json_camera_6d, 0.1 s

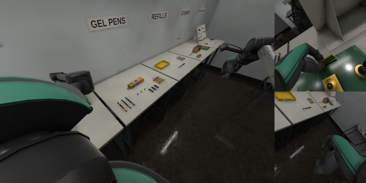R 491 -91 531, 2 73 68, 50 -60 63, 26, tips 16 19 107, 16 76 108, 6 43 75, -10 40 66, -22 39 60. L -481 118 636, -15 79 60, -64 -54 55, 0, tips 16 -40 124, 23 -54 126, 7 -53 125, -10 -43 56, -22 -42 51. Base. Head 35 42. Camera 573, -2 -73 -69
{"right": {"position": [0.491, -0.091, 0.531], "rotation": [-0.867, -0.326, 0.378, 0.498, -0.597, 0.629], "gripper": 0.026, "thumb": [0.016, 0.019, 0.107], "index": [0.016, 0.076, 0.108], "middle": [0.006, 0.043, 0.075], "ring": [-0.010, 0.040, 0.066], "little": [-0.022, 0.039, 0.060]}, "left": {"position": [-0.481, 0.118, 0.636], "rotation": [-0.752, 0.300, -0.587, -0.642, -0.538, 0.546], "gripper": 0.000, "thumb": [0.016, -0.040, 0.124], "index": [0.023, -0.054, 0.126], "middle": [0.007, -0.053, 0.125], "ring": [-0.010, -0.043, 0.056], "little": [-0.022, -0.042, 0.051]}, "base": [0.000, 0.000, 0.000], "head": [0.611, 0.732]}

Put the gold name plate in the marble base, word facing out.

{"right": {"position": [0.491, -0.090, 0.531], "rotation": [-0.867, -0.326, 0.378, 0.498, -0.596, 0.629], "gripper": 0.027, "thumb": [0.016, 0.018, 0.107], "index": [0.016, 0.076, 0.108], "middle": [0.006, 0.043, 0.074], "ring": [-0.010, 0.040, 0.066], "little": [-0.021, 0.039, 0.060]}, "left": {"position": [-0.483, 0.116, 0.639], "rotation": [-0.758, 0.299, -0.579, -0.641, -0.502, 0.580], "gripper": 0.000, "thumb": [0.017, -0.058, 0.117], "index": [0.021, -0.046, 0.122], "middle": [0.006, -0.044, 0.120], "ring": [-0.010, -0.042, 0.056], "little": [-0.022, -0.042, 0.051]}, "base": [0.000, 0.000, 0.000], "head": [0.611, 0.729]}
